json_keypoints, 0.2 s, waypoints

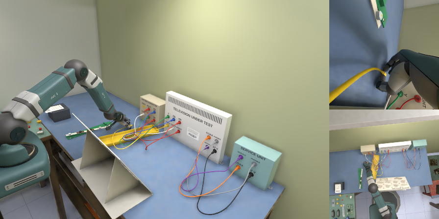R 707 224 2, 59 -31 -74, 47 89 0, 4, tips 18 33 106, 18 61 108, 6 43 74. Base. Camera 16 -795 720, 63 65 -43, 73 -68 5
{"arm": {"points": [635.5, 261.3, 91.1, 701.0, 213.4, 1.9, 712.4, 235.0, 2.0], "thumb": [17.5, 32.8, 106.3], "index": [17.9, 61.1, 107.8], "middle": [6.4, 43.4, 73.9]}, "base": [0.0, 0.0, 0.000]}

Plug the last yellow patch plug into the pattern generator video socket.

{"arm": {"points": [635.3, 260.6, 91.2, 701.8, 214.4, 1.9, 711.7, 233.9, 1.9], "thumb": [17.5, 34.7, 105.9], "index": [18.7, 58.3, 107.6], "middle": [6.4, 43.8, 73.3]}, "base": [-0.1, 0.0, 0.000]}
